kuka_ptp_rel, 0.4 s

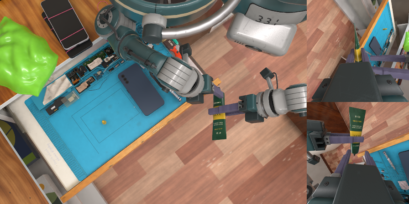R joints 47 45 -41 120 89 -93 54, 283 -90 114, -6 49 -87, 11 -86 -49, 44. L joints 55 28 -69 109 68 -61 74, 320 -62 77, 11 -65 -75, 0 -75 66, 20. Torso joints 377. Camera 474 -230 886, -19 -1 -98, -13 99 1

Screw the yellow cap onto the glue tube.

R: PTP_REL {A1 3.10, A2 3.68, A3 0.38, A4 -8.70, A5 2.01, A6 -6.27, A7 -19.04}
R: GRIP(29.4)
L: PTP_REL {A1 0.04, A2 -0.33, A3 0.20, A4 -0.28, A5 -0.32, A6 -0.18, A7 1.18}
L: GRIP(13.0)
